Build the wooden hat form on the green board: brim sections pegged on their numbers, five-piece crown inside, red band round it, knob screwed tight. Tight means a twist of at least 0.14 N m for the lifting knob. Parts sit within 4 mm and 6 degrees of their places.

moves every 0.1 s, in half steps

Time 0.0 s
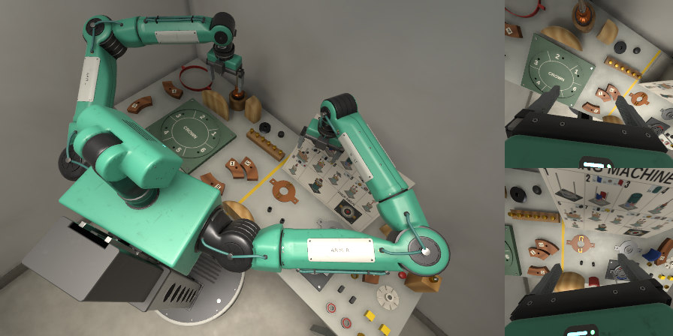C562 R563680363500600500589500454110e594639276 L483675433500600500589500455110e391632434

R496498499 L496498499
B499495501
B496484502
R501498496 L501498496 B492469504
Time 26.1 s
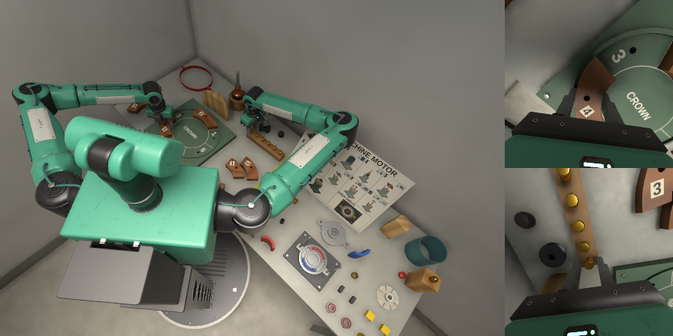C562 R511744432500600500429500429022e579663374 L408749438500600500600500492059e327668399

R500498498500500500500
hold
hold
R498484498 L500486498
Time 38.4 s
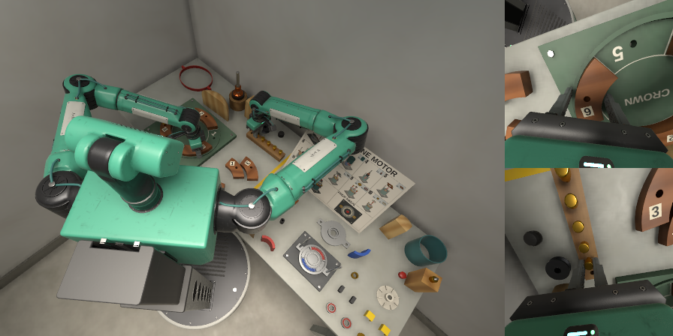C562 R518744426500600500429500430016e584662367 L448749405500600500469500595064e359670413

R498496498 L498494500
R498486498 L498478498
R498472498 L498462498
R498454498 L501458496500496500500
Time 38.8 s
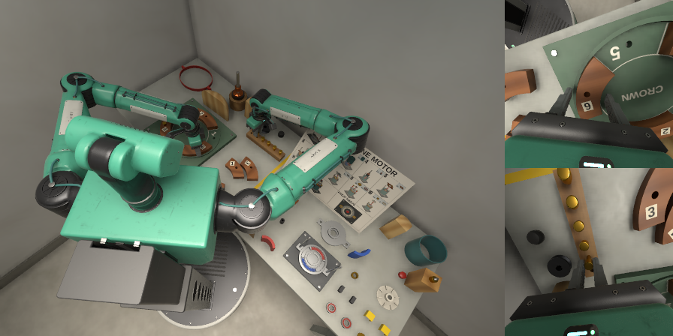C562 R518741426500600500429500430016e585661367 L449744405500600500468500595064e359668413

R498440502 L507466495500486500500
R487434516 L522480487500464500500
R472434536e490488515 L539494482500440500500e543500509
R449434563e444468558 L556500477500418500500e561504512
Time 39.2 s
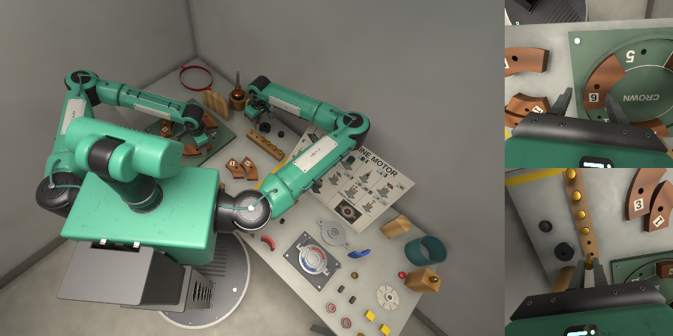C562 R514727432499600500429500430016e583657368 L455741402500600500439500580064e363666414

R428434582498502498500e418458578 L565498474500404500500e569510509
R409430585e406464582 L567498472500398498500e572514508
R401438573502502500500e405476572 L566500470500398498500e572516504
R395444558502502500500 L568498470500398500500
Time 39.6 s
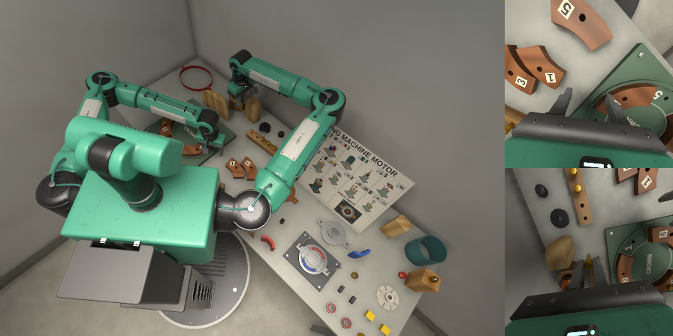C562 R495714449500600500428500431016e565649384 L470741397500600500402500518064e379668415

R392460543502502500500 L570500469500398500500
R384486528502502500500 L568508470500400500500
R380518513502502500500 L561516473500406498500
R385558499502502500500 L550524478502422498500e554520493
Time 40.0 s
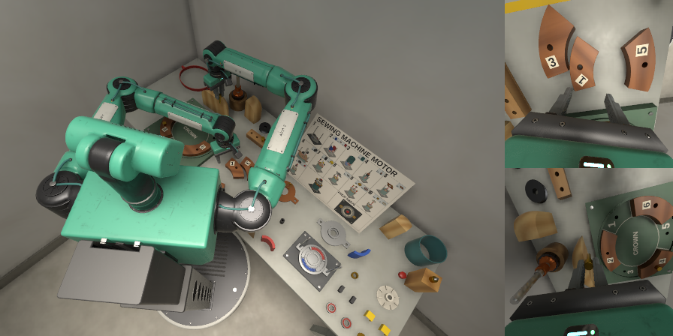C562 R471714455500600500427500432016e545648395 L484743391500600500414500449064e394673415

R400586492500502500500 L537524484502440500500
R427586488500502500500 L522518489500462500500
R451572490e457532517 L511510494500480500500
R473546494e474522510 L505502497
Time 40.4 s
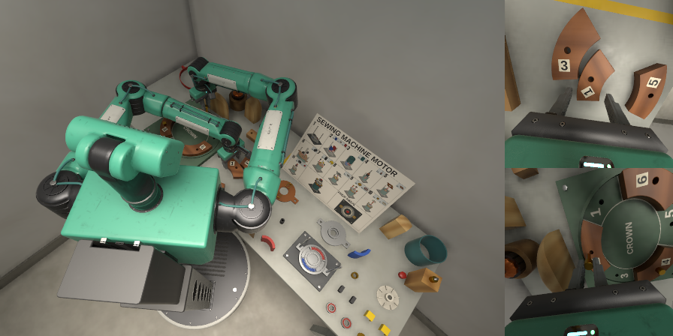C562 R456731454500600500426500433016e532656401 L488747389499600500429500430064e400676413

R489524494 L501498496
L498498498500500498500
R500500498
hold
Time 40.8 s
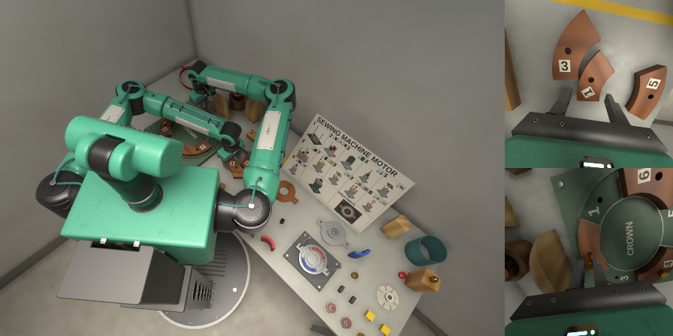C562 R456733453500600500426500433016e531658401 L488747389500600500429500430064e400676413

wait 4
R500498498
hold
hold
hold
R498498498502500500500 L500502498
R497500495504500503500 L501506496
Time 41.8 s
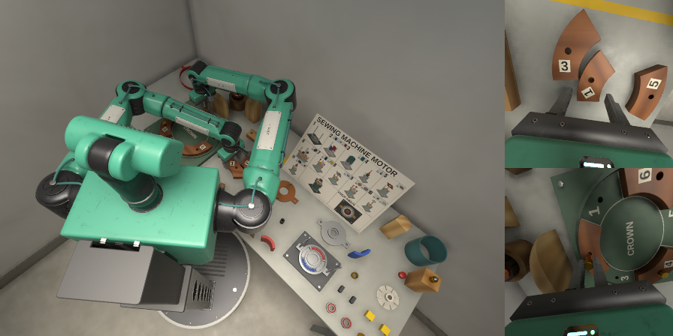C562 R456733453500600501426500433016e531658401 L488747389500600500429500430064e400676413

R497504495 L501508496
R499506496 L501508496
R498508498 L498508498
R498510498 L498510498
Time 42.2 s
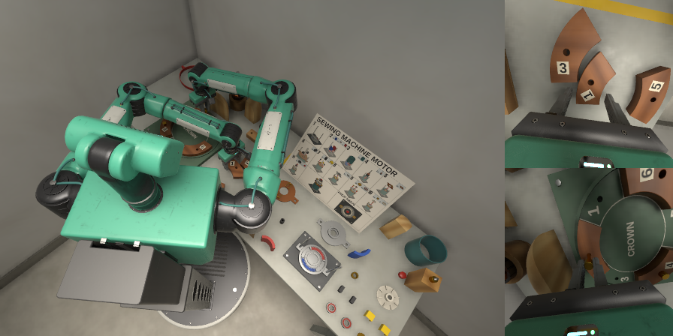C562 R456735453499600502426500433016e532659401 L489750389500600500429500430064e401677413

R498510498 L498510500
R498508498 L498508498
R498508498 L498508498
R498508498 L500508498
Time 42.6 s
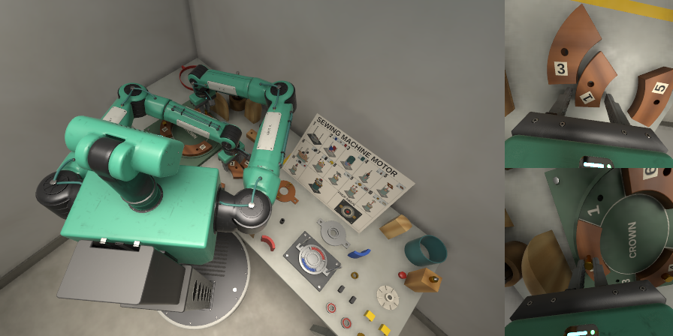C562 R456737453499600502426500433016e531660401 L488752389500600500429500430064e401678413

R500508498 L500508498
R500508498 L498508498
R498508498 L498506498
R498508500
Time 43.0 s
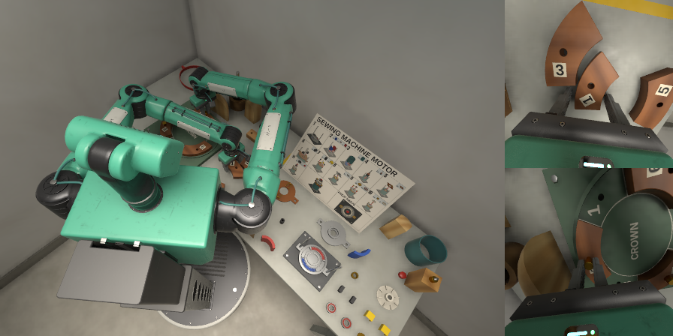C562 R456740453499600502426500433016e531661402 L489754389500600500429500430064e401679413

R498510500
R498510498
R500508498
R500508498
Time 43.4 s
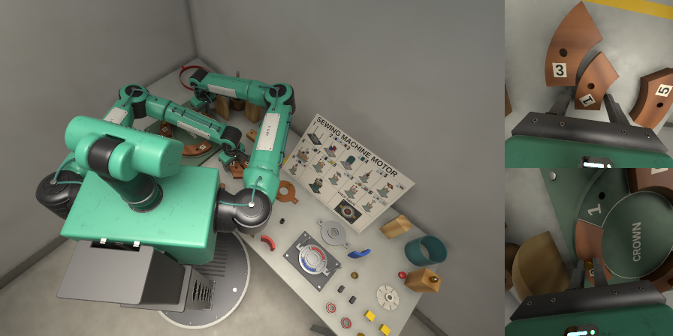C562 R456742453499600502426500433016e531663402 L489754389500600500429500430064e401680413

R498508498
R498508498
R498506498
hold
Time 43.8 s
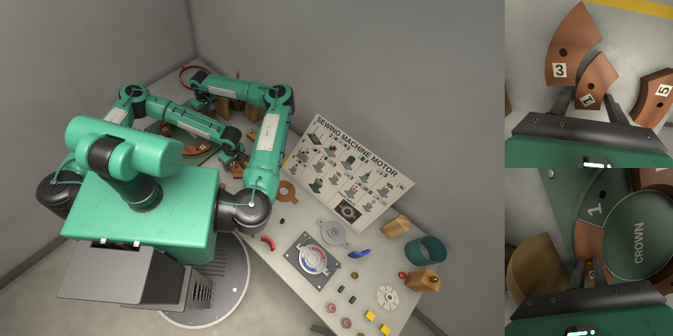C562 R456744453499600502426500433016e531664402 L489754389500600500429500430064e401680413

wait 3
L500500500
hold
hold
R498500498500500500517 L498498498500500500460
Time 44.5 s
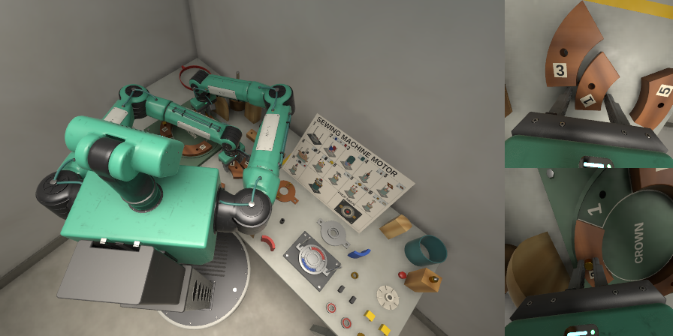C562 R456744453499600502426500433016e531664402 L489754389500600500429500430064e401680413

L498498498500500500460
L498498500500500500460
L500498500500500500460
L500498498500500500490
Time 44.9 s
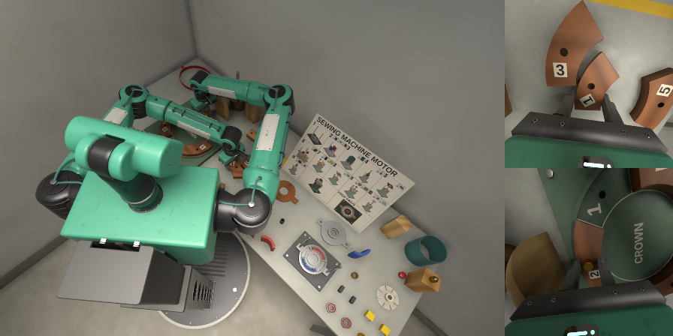C562 R456744453499600502426500433033e531664402 L489754389500600500429500430048e401680413

R502486498 L498498498500500500490
R507468495 L498498498500500500490
R527446484 L498494498
R555430471 L498486498
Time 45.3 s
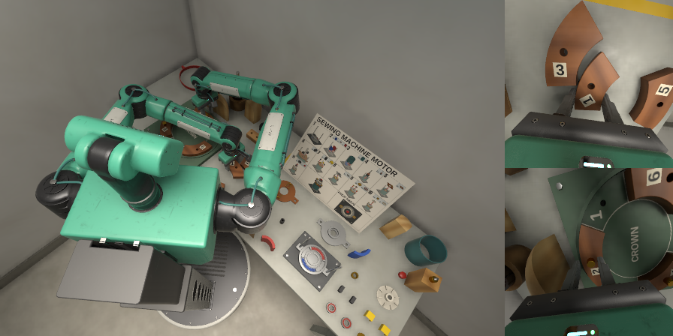C562 R460736451499600502426500433033e534661401 L488753389500600500429500430048e401680413

R586438459500498500500 L500470498
R608466447 L500458498
R619492442498498500500e608486445 L488450502500504500500
R621508443498496498500 L464448508500512500500
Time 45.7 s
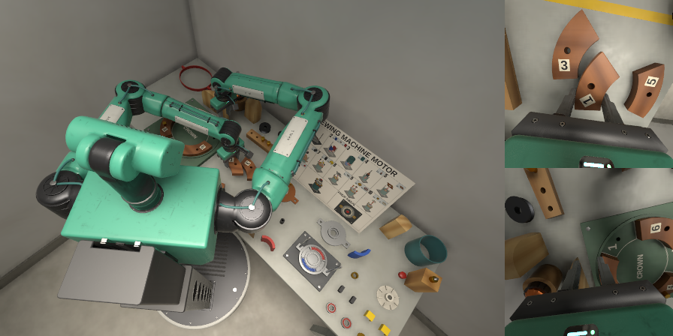C562 R483730440499600502427500432033e556654391 L487745389500600500427500431048e400675413

R619516442 L435454526500522500500
R617522440498498498500 L407468546500534500500
R617522442498498500500 L402480565500542500500e394478505
R615522444498498500500 L418490582500546500500e409484499
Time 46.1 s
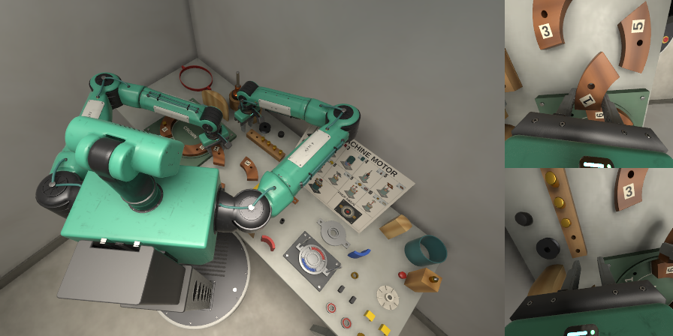C562 R508735428499600501428500430033e577656374 L469739401501600500412501453048e381670415

R599518451498498498500 L444498596500548502500e438490498
R577516462498498498500e546506443 L470500609500546502500e468496497
R553510474 L491498606500540500500e496504499
R529502486 L504500588502532498500e512502502
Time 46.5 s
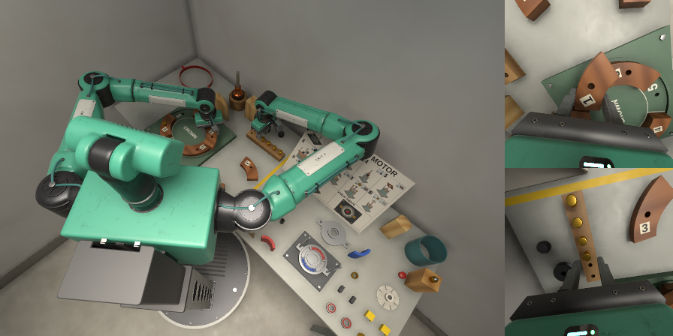C562 R524738420500600501429500429033e589658360 L464739423500600499402500482048e372668415

R511502492 L508508562502522498500
R503498496 L508512538502514500500
L505510517
hold
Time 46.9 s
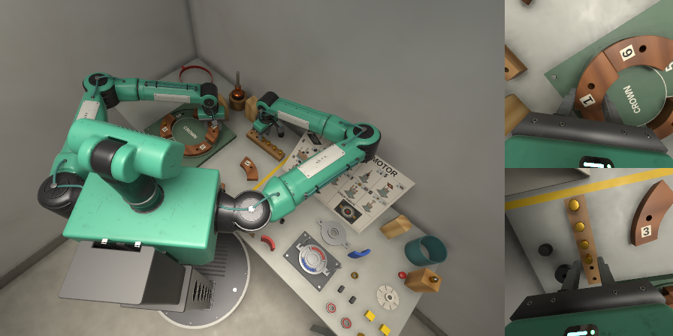C562 R524738420500600500429500429033e590659358 L466741431500600500400500491048e375670415

hold
L498498498
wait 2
R498502502 L498500498
R497506504 L498502498
R498508502 L500504498
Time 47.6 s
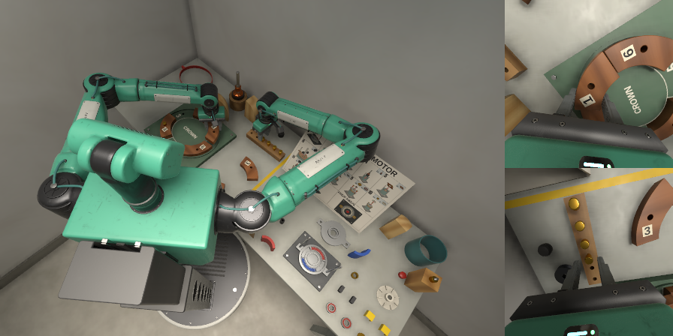C562 R524739421500600500429500429033e590659359 L466742430500600500400500491048e376670415

R498508500 L500506498
R498508498 L498506498
R498508498 L496506499
R498510498 L494506499
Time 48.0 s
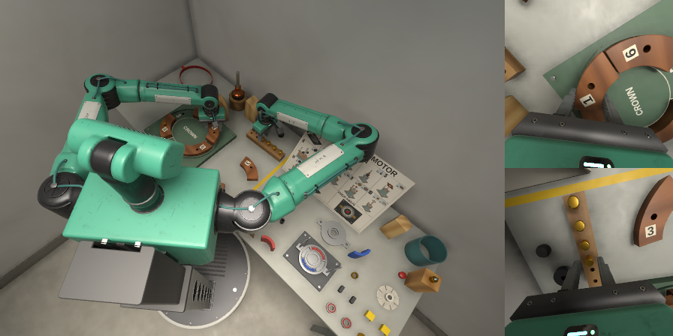C562 R524742421500600500429500429033e589660359 L466743431500600500400500491048e376671415

R498510498 L494506499
R498510498 L494508499
R498508498 L494508499
L494508497
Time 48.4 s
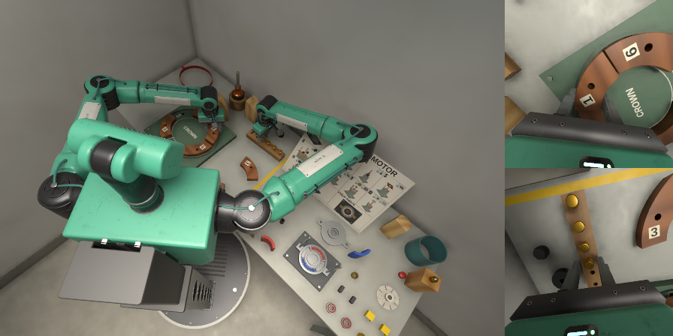C562 R524744421500600500429500429033e589661360 L465746431500600500400500491048e375673415

L494506497500502498500
L496508499
L498508500500500500500
L498510500
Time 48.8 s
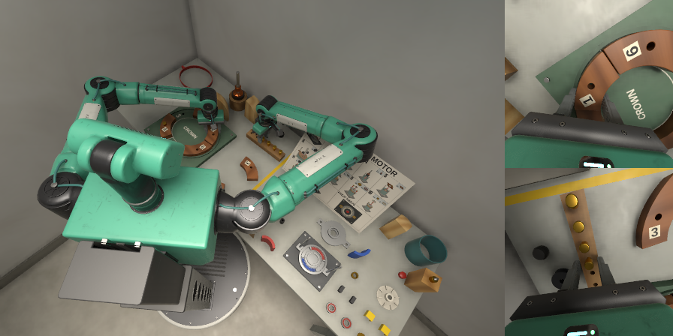C562 R524744421500600500429501429033e589661360 L465748431500600500400500491048e375674415

L498508498
L498504498
hold
hold
R498498500500500500467 L498500498500500500516
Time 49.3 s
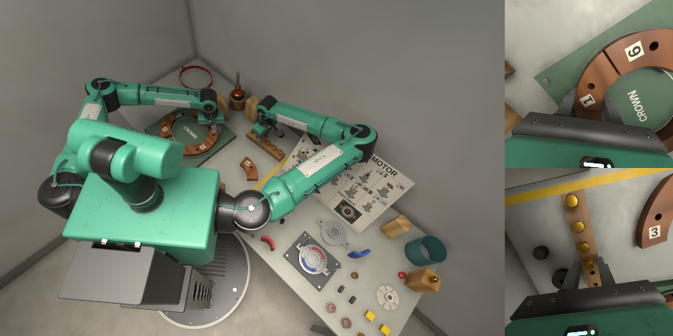C562 R524744421500600500429501429033e589661360 L465749431500600500400500491048e375675415

hold
hold
hold
R498496498 L498494498
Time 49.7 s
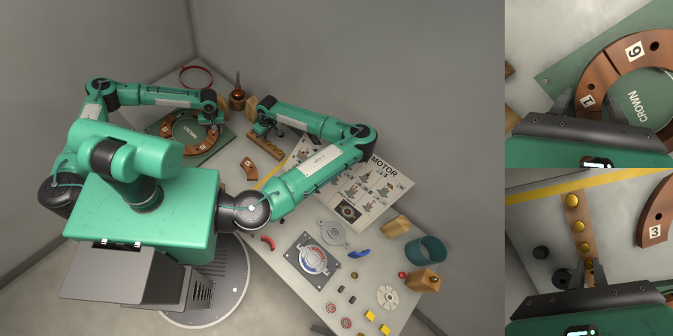C562 R524744421500600500429500429016e589661360 L465749431500600500400500491064e375675415

R498488498 L498478498
R498478498 L496462497
R498464498 L495458495
R494454501 L488466484500496500500
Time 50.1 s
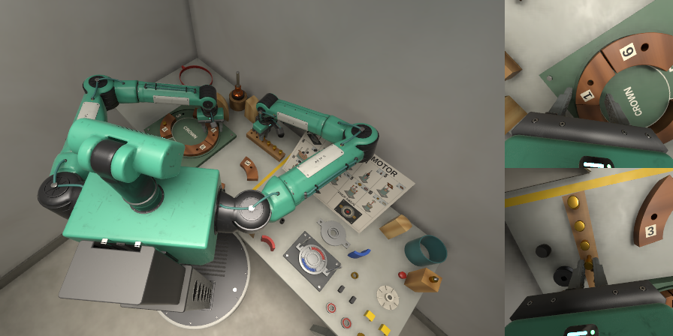C562 R524740421500600500429500429016e590660359 L464743430500600500400500491064e374672415

R482448513 L475482457500486500500e474484498
R463452526 L461494427500476500500e460488496
R434464546 L455498402500466500500e456494495
R410476556500502500500e430488582 L459500388500462500500
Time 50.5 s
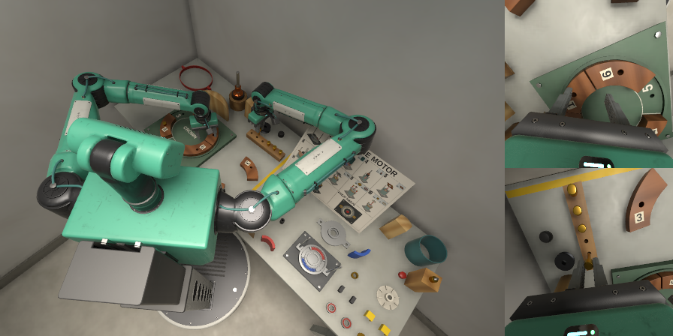C562 R517731427500600500429500429016e584656366 L458741417500600500403500475064e366669414

R395488550500504500500e419490586 L472498384500460500500
R391492535e418492578 L489498381498460500500
R388500514502502500500e422496566 L507500380498460500500
R389498496502504500500 L523502382498460500500
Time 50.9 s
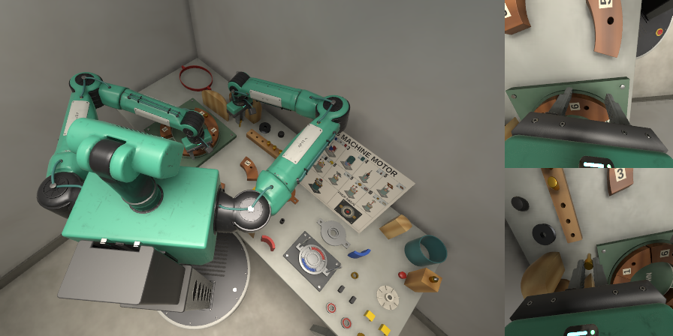C562 R494730435500600500428500431016e568654382 L455741392501600500415501448064e366669414

R390498476 L538508389500462502500
R397502463500502500500 L549518397500464502500
R413510460500502500500 L548524415498470500500
R433514461 L541526436498478498500
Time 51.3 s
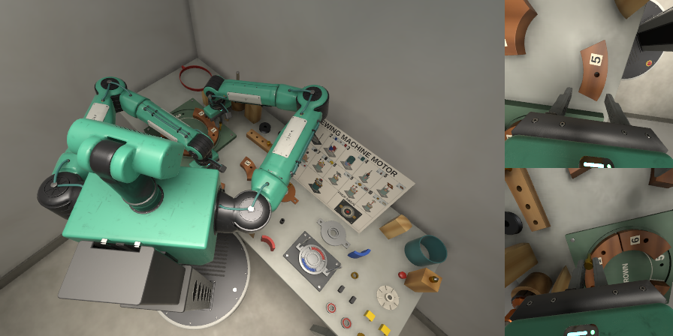C562 R472731429501600500426501432016e554654391 L464744371500600500431500428064e385675415

R458512473 L527518460500486500500
R479508482 L516508478500492500500
R491504491 L508502491
hold
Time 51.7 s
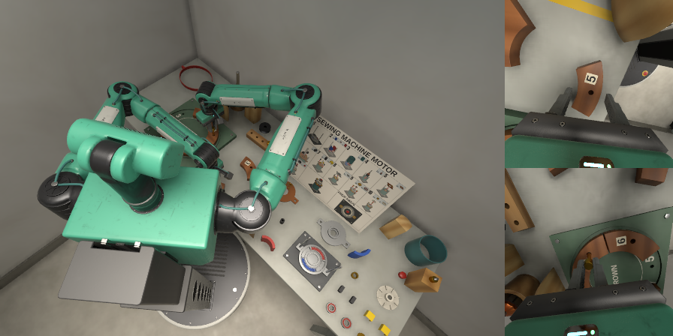C562 R466733425500600501426501433016e550655394 L468747365500600500436500423064e392678414

hold
hold
R500498500502500502500 L498500498
R498500500 L499504496
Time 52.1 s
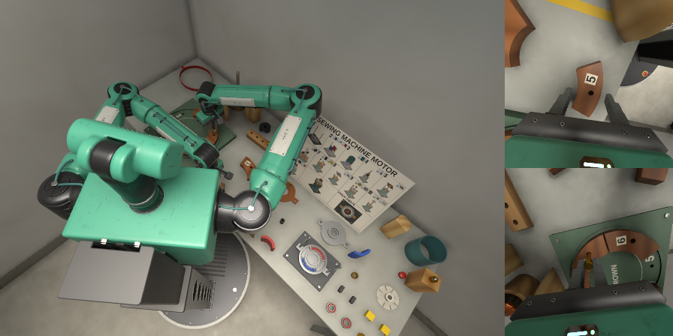C562 R466733425499600501426500433016e551655393 L468747365500600500436500423064e392679414

R498504500502500500500 L501508496500498500500
R498506500502500500500 L500510498
R498508498e498502502 L498510498
R498508498e498500502 L498510498
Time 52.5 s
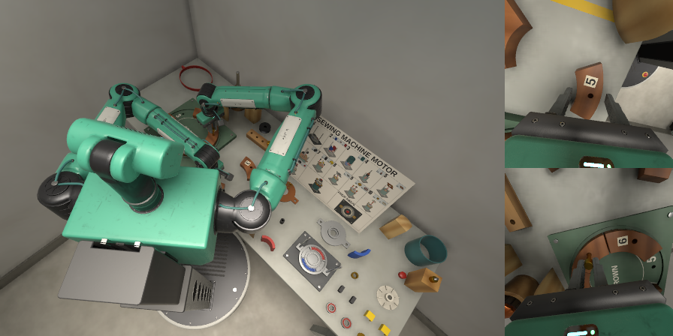C562 R466735426499600502426501433016e551656393 L468750365500600500437500423064e392680414

R498508498 L498508498
R500510498 L498508500
R500510498 L498510500
R498508500 L498510498
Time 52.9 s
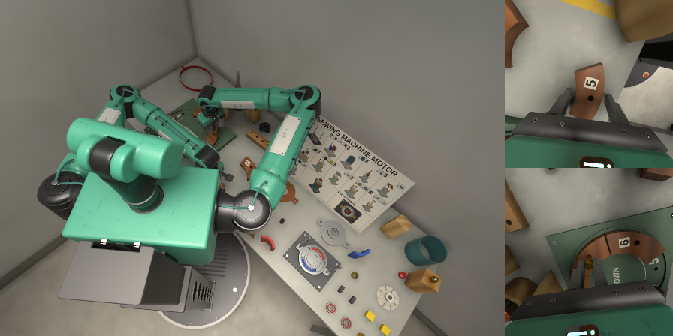C562 R466738426499600502426501433016e550656394 L468752365500600500437500423064e392681414

R498508500 L498508498
R498508498 L498508498
R498508498 L498508498
R498508498
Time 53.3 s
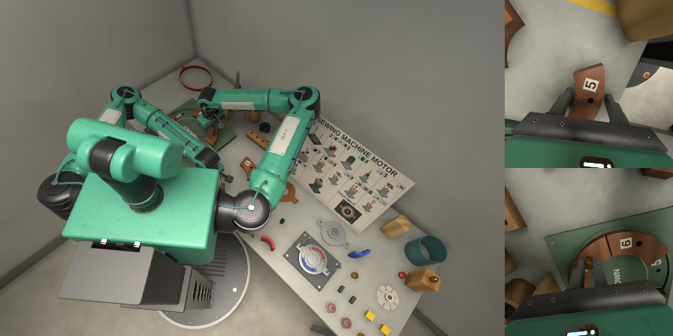C562 R466740426499600502426501433016e550658394 L468754365500600500437500423064e392683414

R498510498
R498510498
R500508498
R500508498 L500498500
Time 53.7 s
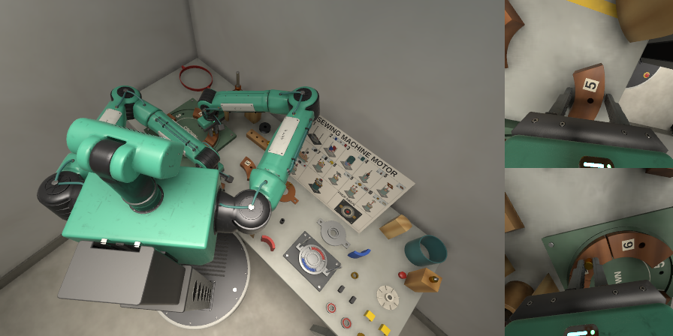C562 R466742426499600502426501433016e550659394 L468754365500600500437500423064e392683414

R498508498
R498508500
R498506500 L498498498
hold
hold
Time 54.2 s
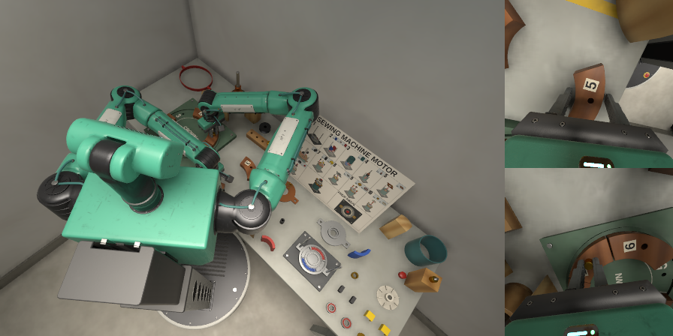C562 R466744426499600502426501433016e550660395 L468754365500600500437500423064e392683414

R498500498500500500517 L498500498502500500460
L498500498502500500460
L500498498500500500460
L500498500500500500490
